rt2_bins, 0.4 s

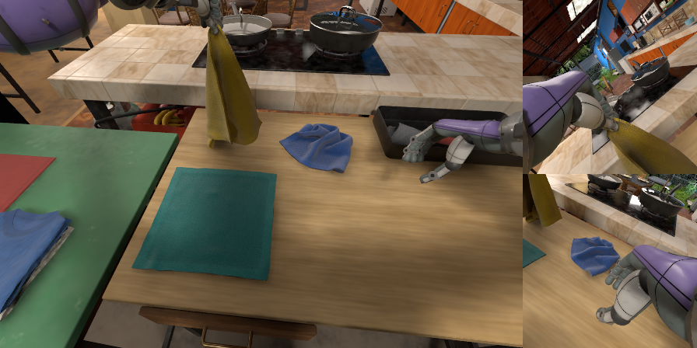R 480 -311 973, -3 30 -95, 99 11 0, 41, tips 15 19 124, 21 75 125, 4 75 125, -13 75 121. L 721 98 1150, 49 -17 -85, -79 31 -52, 0, tips 15 -40 126, 21 -54 127, 4 -51 127, -13 -47 122. Base. Head 0 49. Camera 166 0 1306, 66 0 -75, 0 -100 0

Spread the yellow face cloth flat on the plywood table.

0 128 128 128 128 128 128 147 128 128 128 128 128 128 128 128 128 128 128 128 109 131 160 132 141 94 255 128 128 128 128 128 128 128 128 128 128 128 128 128 128 128 128 128
